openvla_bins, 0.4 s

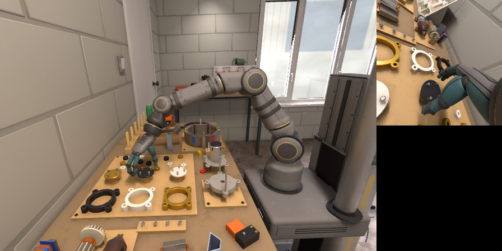R -144 142 622, 3 94 33, -70 26 -67, 71, tips 13 -3 105, 20 79 105, 5 83 105. Base. Camera 383, -3 -94 -33

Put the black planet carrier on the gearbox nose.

128 135 130 128 128 128 176 128 133 128 128 123 128 128 123 128 128 128 128
